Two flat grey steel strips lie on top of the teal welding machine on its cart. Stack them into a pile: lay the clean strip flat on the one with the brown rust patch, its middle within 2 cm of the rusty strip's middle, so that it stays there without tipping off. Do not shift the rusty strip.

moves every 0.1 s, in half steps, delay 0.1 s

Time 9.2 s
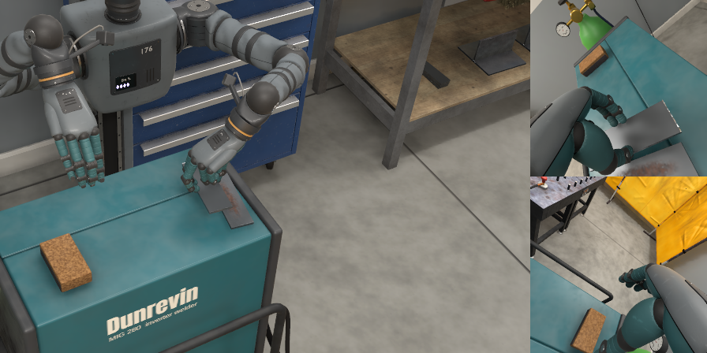C545 R447770529500600500551500414096t515488623i521606624m504606625r487607622l472604602e392768572 L503817566500600500587500549033t514478624i524432625m507428625r489457556l478458551e542791635

L544516513500502500500
L526520509
L512522505
L502514504500500497500
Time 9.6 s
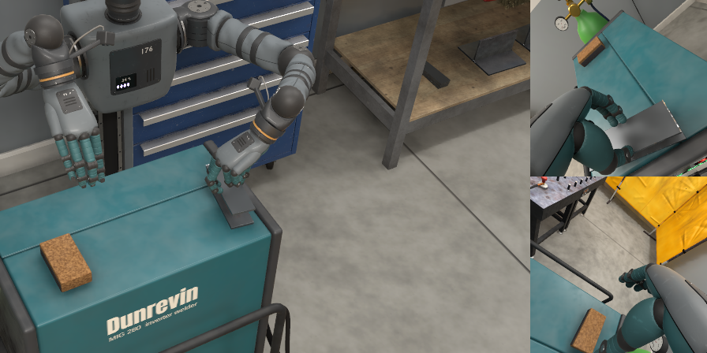C545 R447770529500600500551500414096t515488623i521606624m504606625r487607622l472604602e392768572 L513821568499600500588501547033t514478624i524432625m507428625r489457556l478458551e545794638

hold
hold
L500506503e498498499
L499514502500502500500
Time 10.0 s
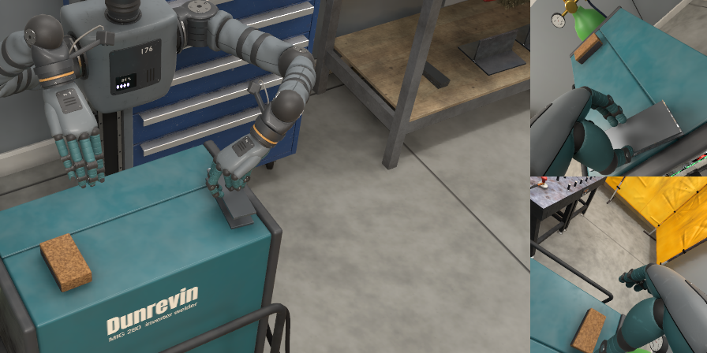C545 R447770529500600500551500414096t515488623i521606624m504606625r487607622l472604602e392768572 L513823568500600500588500547033t514478624i524432625m507428625r489457556l478458551e545795639

L497518500
L497518500
L497512503
L499506504
